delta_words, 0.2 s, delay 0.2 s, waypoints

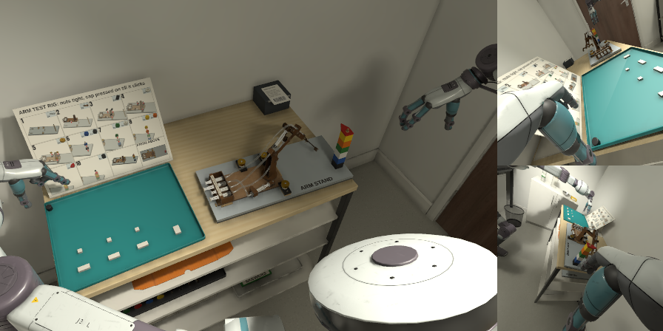R 605 793 903, -1 100 0, -100 -1 -1, 119, tips 21 -14 152, 30 130 154, 6 130 155. L -590 936 708, 13 99 11, -79 17 -60, 72, tips 22 5 154, 22 -122 155, 9 -54 93. Base. Camera 1015, 3 75 67, 100 -4 0

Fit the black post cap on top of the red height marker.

R near 1t500500500i500500500m500500500 L right 0 tipaway 0 open 12t500509498i501492498m500500500 B500500500
